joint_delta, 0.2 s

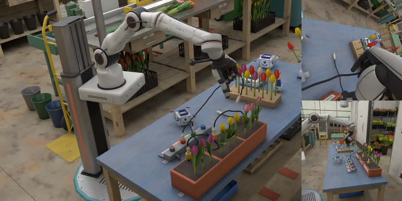R joints 13 43 61 -123 -89 74, 765 -63 193, 35 -12 -93, -21 95 -21, 44, tips 22 21 175, 22 112 177, 9 62 106, -14 57 94, -30 55 85. Torso joints 517. Base. Camera 1179 -1551 997, -43 77 -47, 89 44 -11

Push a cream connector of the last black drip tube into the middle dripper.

R474537463481456480499i500499499m499500500r500500500l500501500 B500500500
